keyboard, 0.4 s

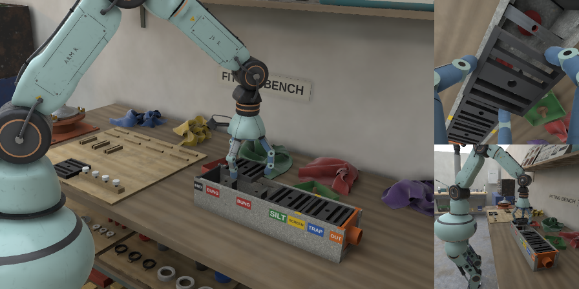R 82 477 1028, -1 100 0, 60 1 80, 94, tips 0 -46 147, 53 26 147, -53 27 147. Base. Camera 616, 1 37 93, 100 -2 0

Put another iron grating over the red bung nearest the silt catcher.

> d27 f18 s15 q1 x15
